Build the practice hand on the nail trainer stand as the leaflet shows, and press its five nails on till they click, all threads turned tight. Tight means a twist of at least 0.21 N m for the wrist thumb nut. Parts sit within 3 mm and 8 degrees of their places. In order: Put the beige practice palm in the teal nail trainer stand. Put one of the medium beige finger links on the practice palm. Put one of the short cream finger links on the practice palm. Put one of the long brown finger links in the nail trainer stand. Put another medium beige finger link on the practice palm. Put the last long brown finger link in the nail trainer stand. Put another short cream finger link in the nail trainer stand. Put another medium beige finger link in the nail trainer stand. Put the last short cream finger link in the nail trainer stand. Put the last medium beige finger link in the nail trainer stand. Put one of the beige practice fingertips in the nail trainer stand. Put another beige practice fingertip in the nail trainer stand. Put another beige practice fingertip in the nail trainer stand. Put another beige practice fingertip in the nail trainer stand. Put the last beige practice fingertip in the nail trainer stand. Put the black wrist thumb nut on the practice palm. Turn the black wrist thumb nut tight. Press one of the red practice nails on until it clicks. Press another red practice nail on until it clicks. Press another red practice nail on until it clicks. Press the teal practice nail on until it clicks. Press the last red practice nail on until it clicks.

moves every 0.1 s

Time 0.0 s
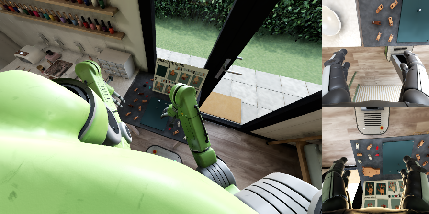C563 R519646305500600500408500538126t518426647i518574647m482574647r482426647e546611239 L422649339500600500592500462126t518574647i518426647m482426647r482574647e455612274

R500500499 L500499499
B500504501
B499513503
R500499499 L500500499 B498526505
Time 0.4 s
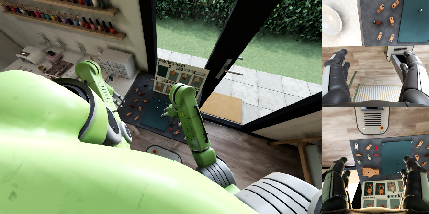C563 R518646306499600500408499538126t518426647i518574647m482574647r482426647e545611239 L421648339499600500592501462126t518574647i518426647m482426647r482574647e454612275

B496538508
B496548510
B495554511
B495556511
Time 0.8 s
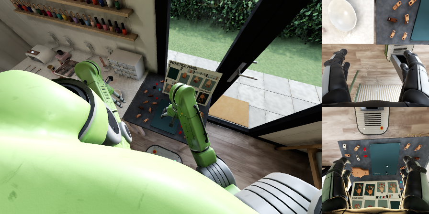C563 R519646305500600500408500538126t518426647i518574647m482574647r482426647e549611238 L422649339500600500592500462126t518574647i518426647m482426647r482574647e458612273

B495553511
B496546510
B497536508
B498525505
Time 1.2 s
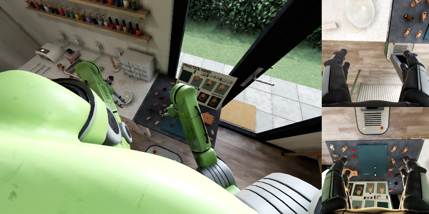C563 R521646305500600500408501538126t518426647i518574647m482574647r482426647e549611237 L423649338500600500592499462126t518574647i518426647m482426647r482574647e458612273

B499512502
hold
hold
hold
